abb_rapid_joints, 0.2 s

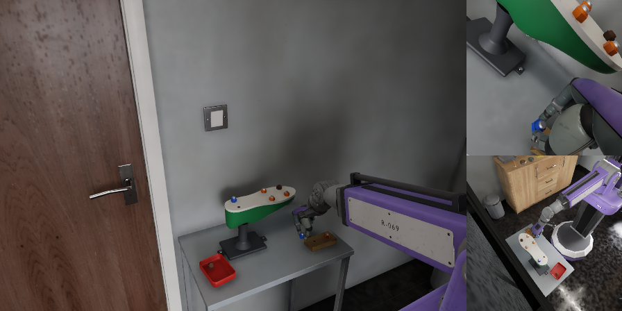R joints 9 72 11 2 -41 -11, 599 -73 86, -11 -5 -99, 99 -2 -11, 0, tips 15 35 121, 16 63 122, 7 32 70, -8 29 65, -17 31 57. Torso joints 694. Base. Camera -52 488 755, 83 -39 -41, -43 -90 -2
MoveAbsJ [9.3,71.6,11.4,2.5,-40.9,-10.8], vmax, fine, tool0;
g_MoveTo 0.0;
Set_thumb [15.0,34.8,121.4];
Set_index [16.1,63.1,122.2];
Set_middle [6.8,32.1,70.1];
Set_ring [-7.5,29.0,64.6];
Set_little [-16.5,31.4,56.7];
Set_torso [694.4];
Set_base [0.0,0.0,0.0];

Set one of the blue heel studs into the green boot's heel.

MoveAbsJ [9.2,74.1,13.0,8.7,-46.3,-23.2], vmax, fine, tool0;
g_MoveTo 0.4;
Set_thumb [16.3,46.5,117.3];
Set_index [17.7,51.7,119.3];
Set_middle [6.7,32.0,69.9];
Set_ring [-7.7,29.1,63.5];
Set_little [-15.9,31.5,57.4];
Set_base [0.1,-0.1,0.0];
